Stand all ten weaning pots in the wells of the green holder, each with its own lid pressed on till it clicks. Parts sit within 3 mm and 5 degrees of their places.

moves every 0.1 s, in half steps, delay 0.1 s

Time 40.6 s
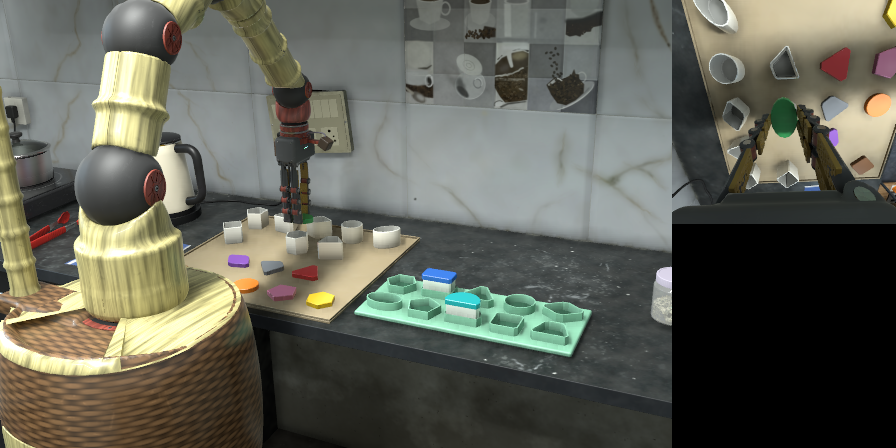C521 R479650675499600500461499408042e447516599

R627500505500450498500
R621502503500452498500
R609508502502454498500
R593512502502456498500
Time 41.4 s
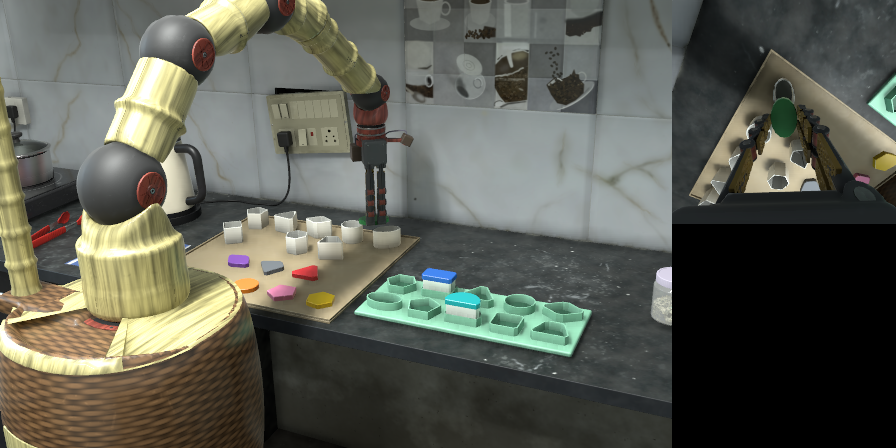C521 R516654677500600500516500401042e466529602

R504500498
hold
hold
hold
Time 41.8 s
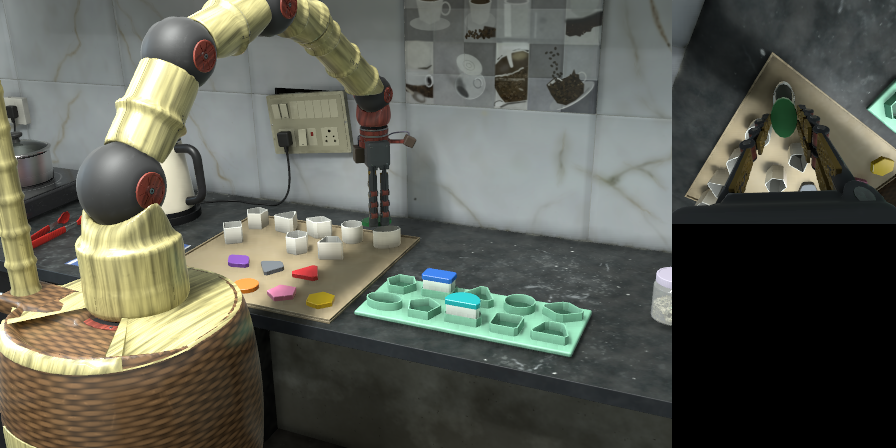C521 R516655677500600500517500401042e466529602

hold
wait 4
R506498499
R514500499
R522504500
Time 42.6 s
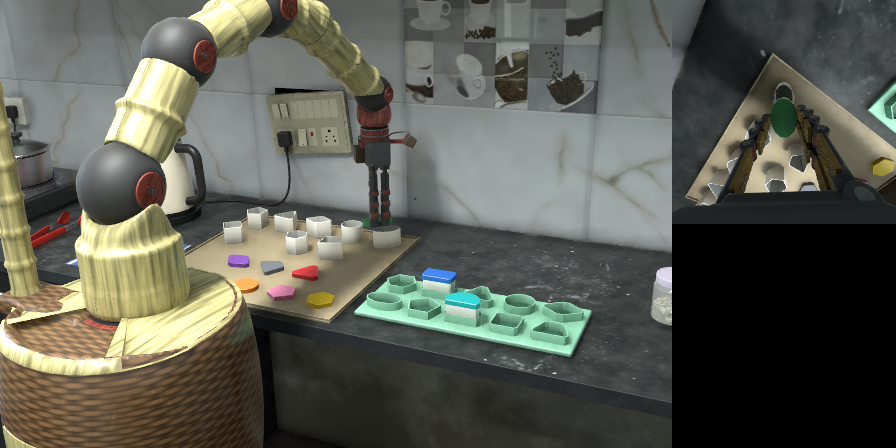C521 R517655677500600500517500401042e467530602

R524510500
R520512500
R512510499
R504508498
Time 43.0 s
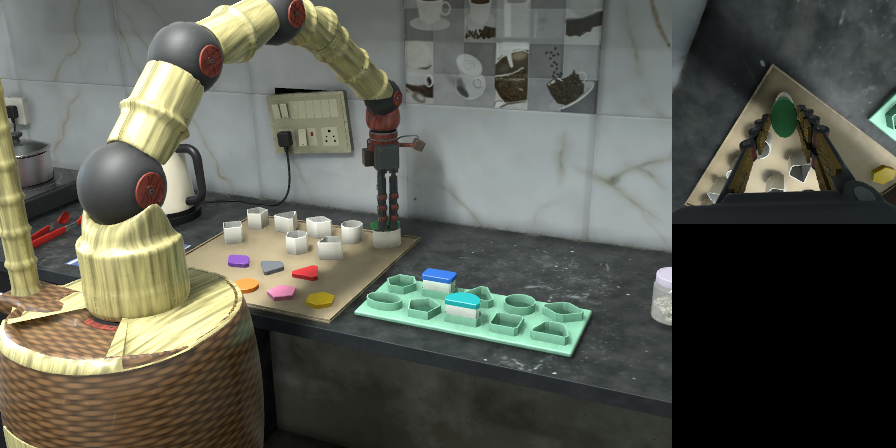C521 R522658677499600500517500401042e470534603

R500508498
R500508498
R500508498
R500506498
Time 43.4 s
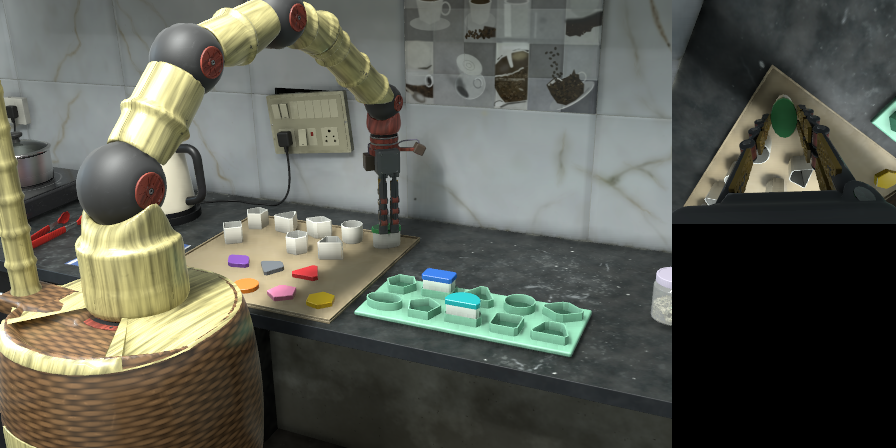C521 R522660677500600500517500401042e470535604

R500504496
hold
hold
R500508496500500500500
R500512496
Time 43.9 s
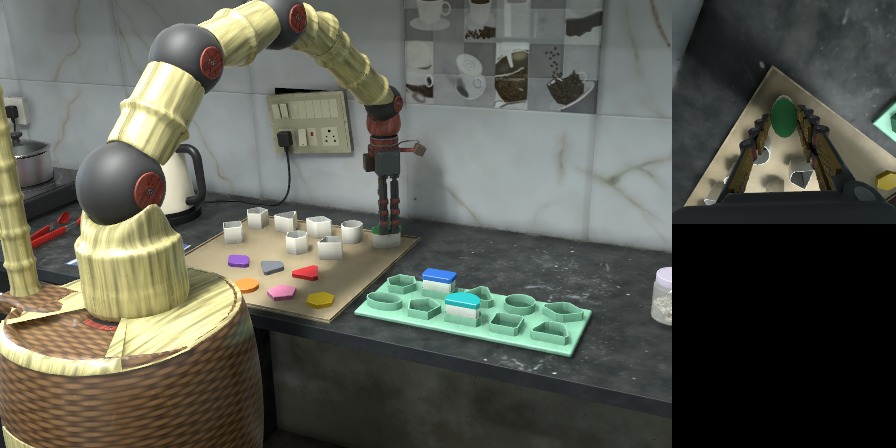C521 R522660678500600500517500401042e470536604

R498514496
R498518496
R498518496
R500520496
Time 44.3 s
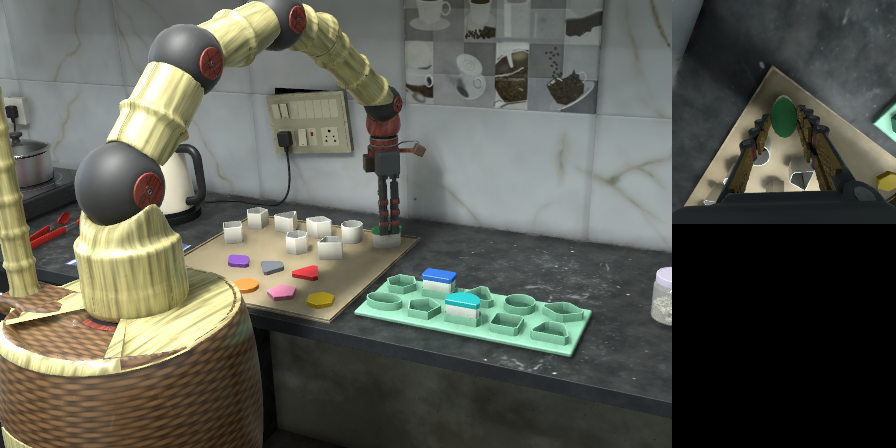C521 R522660678500600500517500401042e470536604

hold
hold
R497496494
R497470494
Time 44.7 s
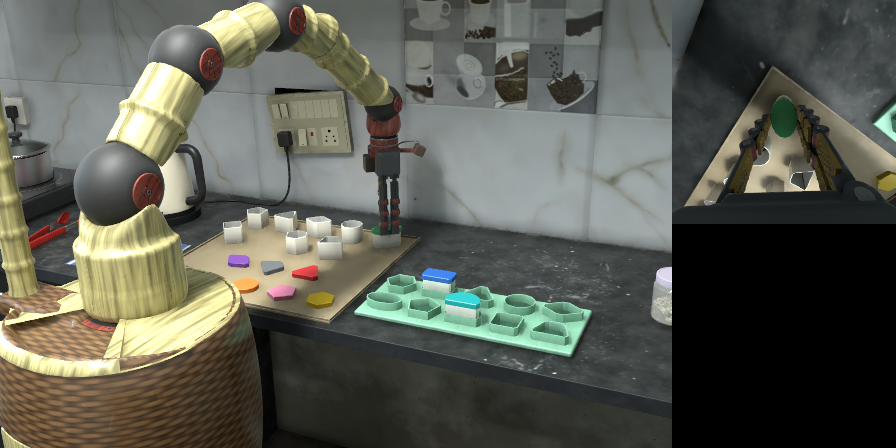C521 R522660678500600500517500401042e470536604

R497440490
R498418480500504500500
R496424454500510500500
R493442426500516500500
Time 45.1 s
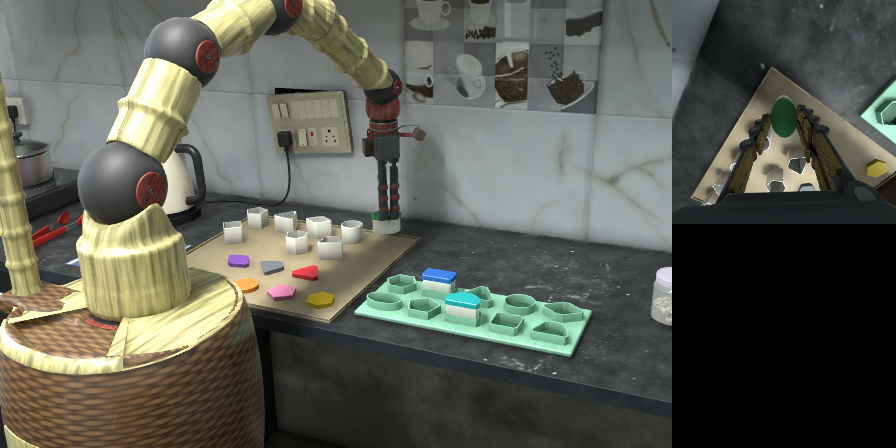C521 R521647673501600500514500401042e468525598

R493464400500524502500
R493478382498528502500
R492490368498528502500
R492494366498528500500
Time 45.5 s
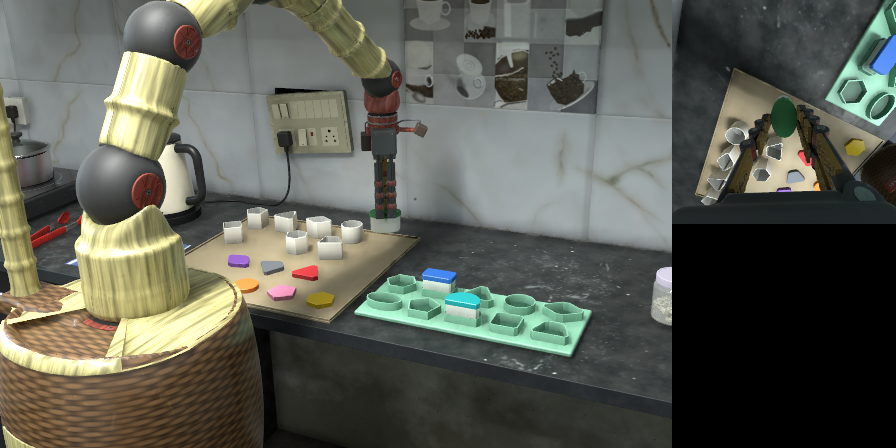C521 R520642650500600501495501400042e464511583

R490496364498528500500
R490496366498530500500
R490498368498530500500
R491500374496528500500
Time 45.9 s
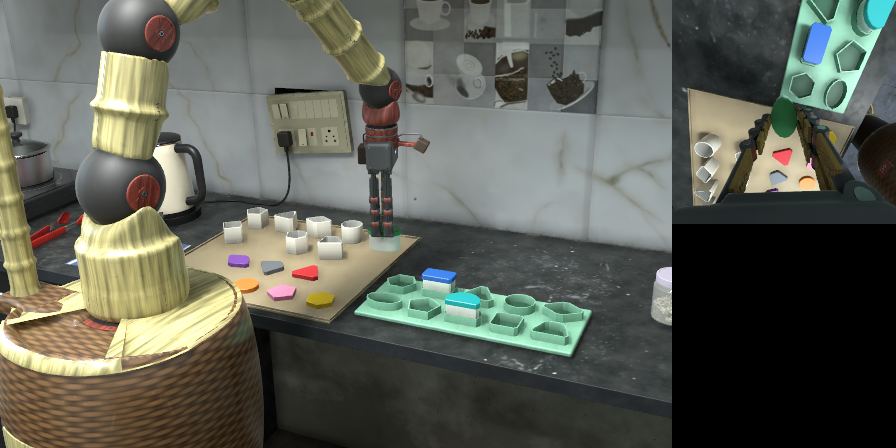C521 R518642622500600502473502404042e461502568

R492506388496526500500
R493514404498526500500
R496524428498520500500
R496528450498514500500
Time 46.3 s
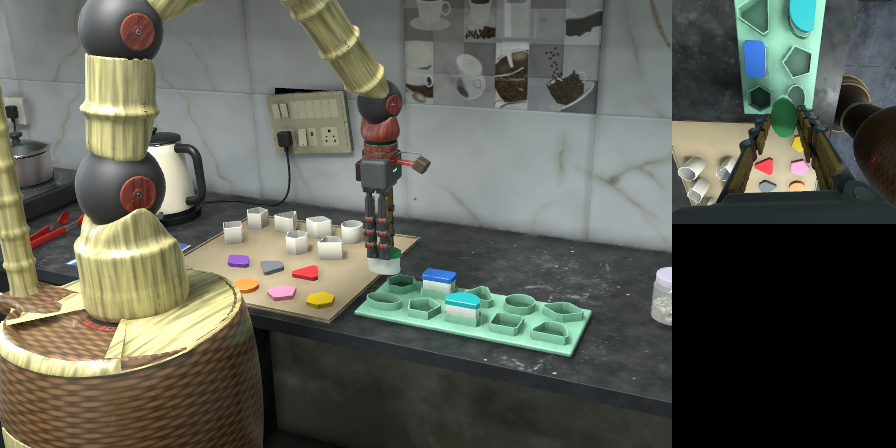C521 R516646601500600501457501410042e460499558

R498528472498508500500
R497526486498504500500
R497520494
R498510498
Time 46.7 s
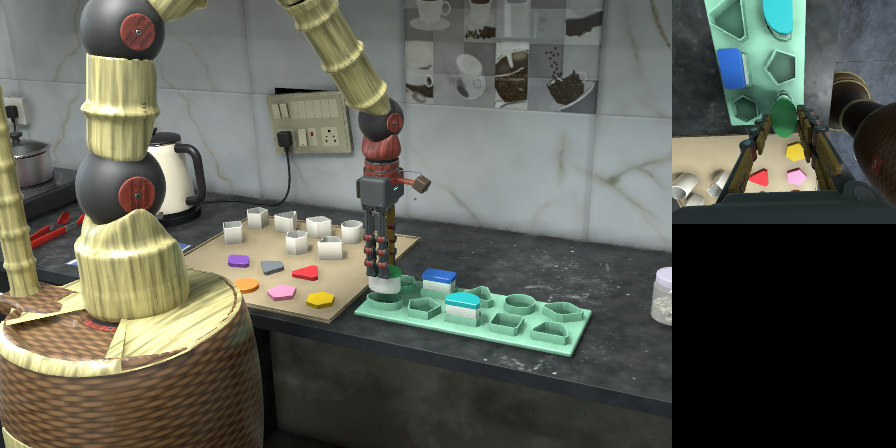C521 R516652597500600500453500412042e463501559

R498502500
hold
hold
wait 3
R498498500
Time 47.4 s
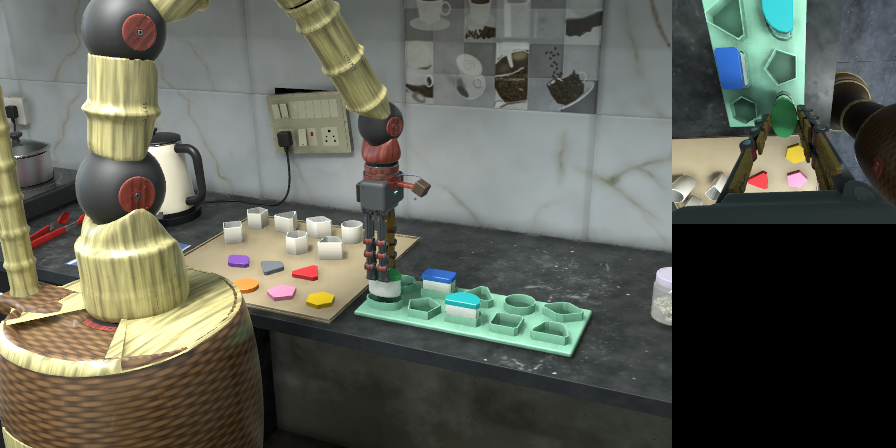C521 R516653598500600500453500412042e463501559

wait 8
R496500498
R496506498500502500500
R496514500
R498518500
